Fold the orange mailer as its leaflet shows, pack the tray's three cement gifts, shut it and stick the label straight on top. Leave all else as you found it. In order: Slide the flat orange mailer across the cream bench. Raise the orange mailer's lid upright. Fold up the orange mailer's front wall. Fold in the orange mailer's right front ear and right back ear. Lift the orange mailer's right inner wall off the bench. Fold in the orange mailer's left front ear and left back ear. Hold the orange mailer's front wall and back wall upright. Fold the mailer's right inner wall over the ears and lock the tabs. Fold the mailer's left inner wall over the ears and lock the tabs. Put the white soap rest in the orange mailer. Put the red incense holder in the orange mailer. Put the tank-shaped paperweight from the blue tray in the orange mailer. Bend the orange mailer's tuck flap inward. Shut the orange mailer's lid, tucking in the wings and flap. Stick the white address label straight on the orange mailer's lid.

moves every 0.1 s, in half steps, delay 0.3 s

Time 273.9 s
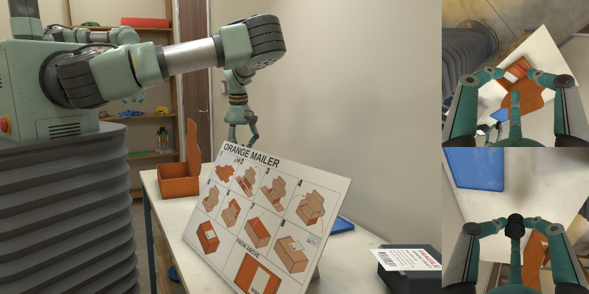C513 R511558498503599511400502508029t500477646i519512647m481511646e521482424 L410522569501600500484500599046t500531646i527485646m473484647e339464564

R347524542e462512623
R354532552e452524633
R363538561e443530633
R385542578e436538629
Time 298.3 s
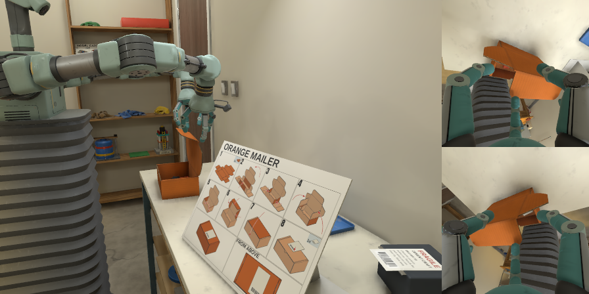C513 R479550532483595528435511425082t500451647i543525647m457525647e444486460 L464550585501595468595489471082t500549646i542475647m457475647e397490630

R504534499506504503500 L508534501494498499500
R504536499 L508536501
R504536499504502501500 L504536501
R502534500 L502532500
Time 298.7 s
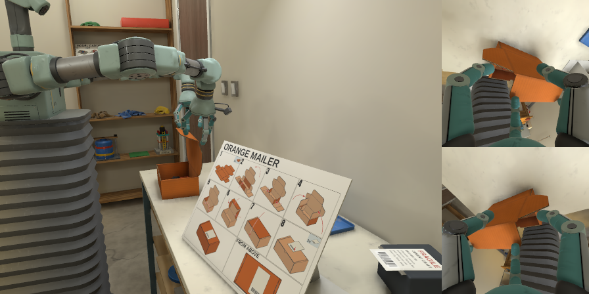C513 R479553532483594530434511426082t500451647i543525647m457525647e445487460 L464553585502594466595488471082t500549646i542475647m457475647e397491630

R498532500502502500500 L500530500498498500500m501500500
R497526495505510505500m502499499 L496524501491490503500
R495520493508518511500 L491520505485482506500m501501500
R494516489514524516500 L489516508478476509500m501501500
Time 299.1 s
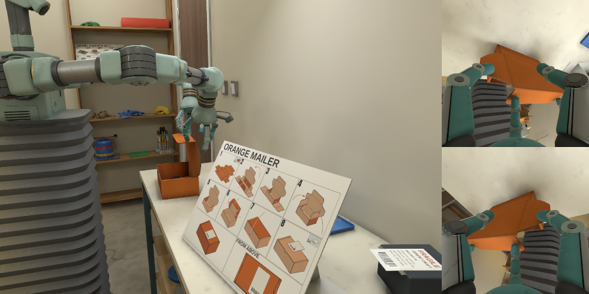C513 R480559532482593532433512427083t500451647i543525647m456525647e445492460 L466559585502593464595488472082t500549646i542475647m457475647e398496630

R492514487515528521500m502499500 L487514508476472510500m501501500
R490514486515528523500 L483514505476472512500
R488514486514528527500 L483512503475472514500
R486514488514528529500 L481514503473474518500m502501500
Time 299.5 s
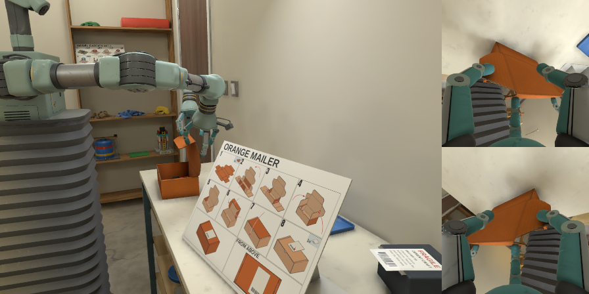C513 R480563531479590539425511434083t500451647i543525647m457525646e445496457 L465563586502590456598489483082t500549646i542475647m457475647e396500632

R484514489513526531500i499501500m503498501 L482514501472476520500
R483514491515524531500 L482516499470478519500
R483516493517520533500 L482516497468480519500i500497500
R483518495521516534500i499503500m504496500 L483518495467484519500m503503500
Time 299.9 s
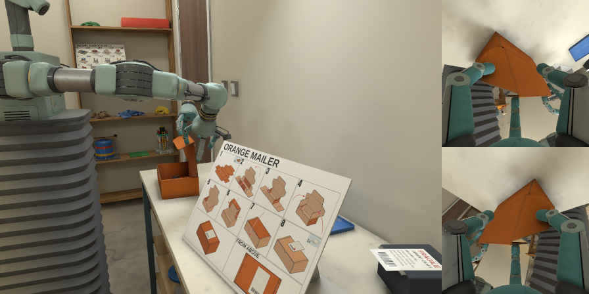C513 R478565530473583549415504448083t500451647i543523647m456526646e444502452 L462565586502583444600496499082t500549646i543477647m457475647e393506635

R482518499523512532500i499504500 L483516491465488517500i500496500
R479516505521508530500m504495500 L484516485467492515500i500495500m503504500
R476514510516504527500i500504501 L485514479471496516500m504504500
R471510518510498524500i501504501m504495500 L484510471479502515500
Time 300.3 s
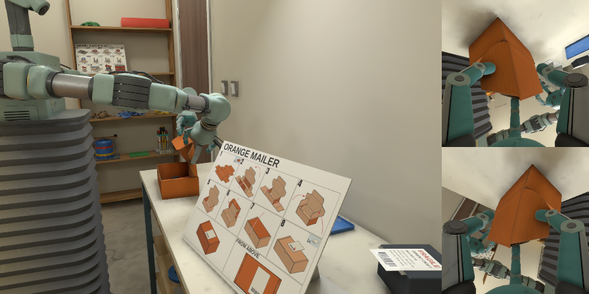C513 R476568529465571561410492457082t500451647i542522646m456527647e443509449 L460567586501571430599508509082t500549646i542478646m456474647e390513637

R468506525505492517500m504494500 L486504463486506512500m503504500
R467504529506490511500 L485502457489510504500i500496501
R465502529509488506500 L485502457488512500500m502504500
R468502525512488504500 L486500461488512496500
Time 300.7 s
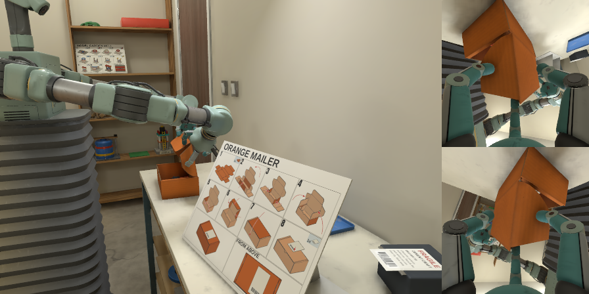C513 R472569531455559567411482457082t500451647i542524647m458525647e442516450 L458569583496560420598518509082t500549646i543476646m458475646e390519635

R472500520510490502500 L487500469490510496500i498499500
R482498513508494501500 L491498480494506497500i497500500
R489498508i498500500m502498499 Li497501500m501501500
Rm501499499 Li497501500m501500500
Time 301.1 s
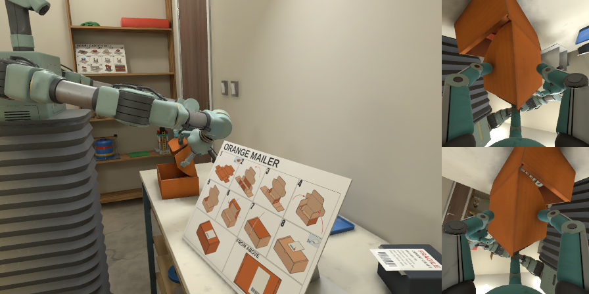C513 R467570535449554566415481450082t500451647i544526647m459523647e442519454 L456570576490555417598519501083t500549646i544473647m459477647e392521632

Ri497499499 Li497502500
L496498497i496502500m500499500
Rm501500500
Ri497499500m501500501 Li496502499m499499500
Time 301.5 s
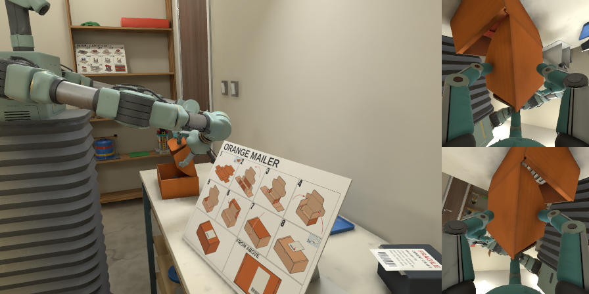C513 R466570536447552567417482448082t500451647i544526647m459522646e442520455 L455570575489553416598518498082t500549646i544473647m459478647e393522631

Ri497498500m500501501 Lm500499500
Li496502499m500499500
Ri497498500 Li496502500m500499500
Ri497498501 Li496503500
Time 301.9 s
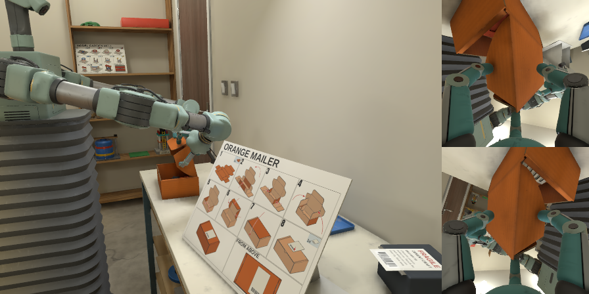C513 R466570536447552567417482448082t500451647i543526646m458523646e442520455 L455570575489553416598518499082t500549646i543474646m458477646e393522631

Rm502500500
Ri497498501
hold
Ri497499500m502500500
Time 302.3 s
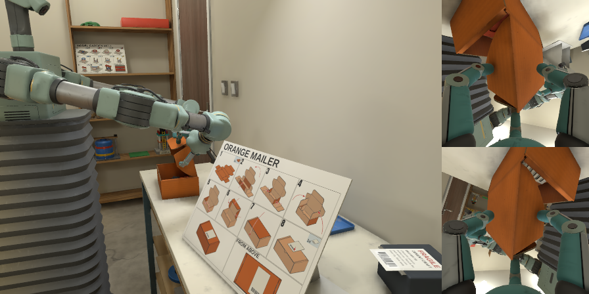C513 R466570536447552567417482448082t500451647i543525647m457524647e442520455 L455570575489553416598518499082t500549646i542475646m457476646e393522631

Li497502500m501499500
Li497502501
R490500500500498498500m503500500 L490500496500502498500
R482504499499496494500 L485504493503504496500m501500501
R474510498500492490500i498499499 L475510490503508492500i498502500
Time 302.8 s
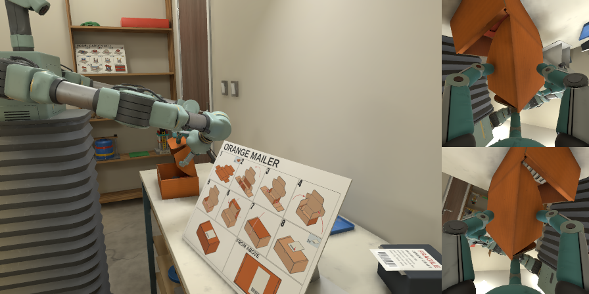C513 R466570536447552567416482448082t500451647i542524647m457524647e442520455 L455570575489553416598518499082t500549646i542475646m457475646e393522631

R466514495500490488500 L469512489506508489500
R464518494501492484500 L465518488507508485500m502501500
R467522493504496478500m502499499 L467520489507504479500e473504526
R469524493506498473500i499501500 L469524489508502473500m502502499
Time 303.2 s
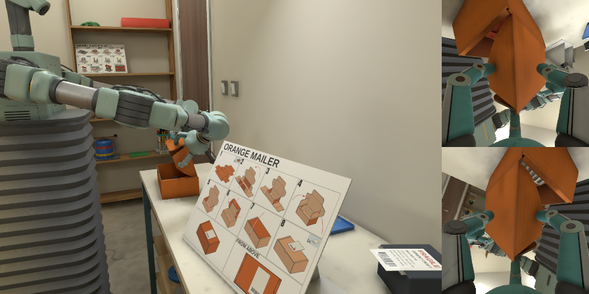C513 R464571536447554565417485446081t500451647i542524647m458525647e442520454 L453571574488555417599516496082t500549646i542477647m457474647e392523632

R473524494507498469500e489504458 L471526491511502469500i499499500
R477524494504498466500i500501501 L475524492515502470500
R481522495500498464500 L481522495519502471500
R487516494492496464500i500501501 L486514498525504474500i500499500
